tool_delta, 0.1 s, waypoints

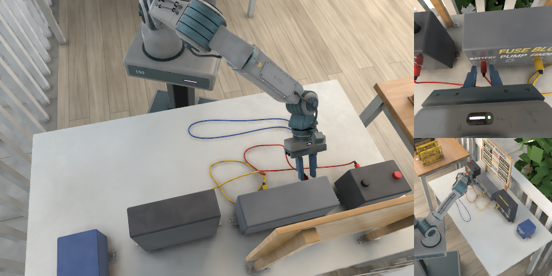R 322 815 336, 18 72 -67, -97 0 -26, 28. Base. Camera 875, 2 87 49, 100 -2 0

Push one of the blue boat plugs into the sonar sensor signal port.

R497501481498501502500 B500500500
